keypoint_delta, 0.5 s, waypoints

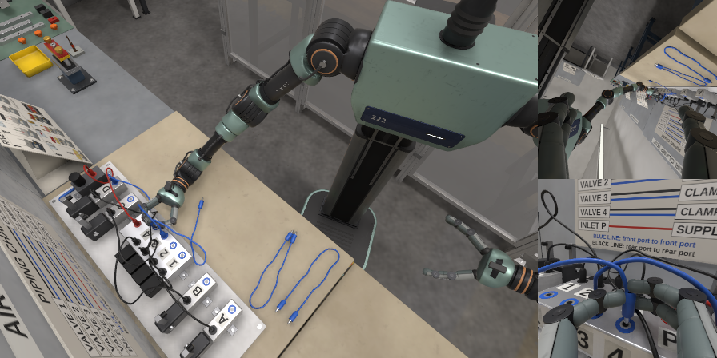R -349 866 340, -38 -6 -92, -91 -16 39, 3, tips 0 -10 127, 12 8 131, -12 12 133. L 457 723 232, -75 35 57, -45 36 -82, 126, tips 0 75 145, 12 -74 147, -12 -74 147. Base. Camera 1780, 2 86 51, 100 -2 0

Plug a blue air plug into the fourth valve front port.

R502499502495499503503501499t500516490i500486490m500480487 L500500500500500500500500500
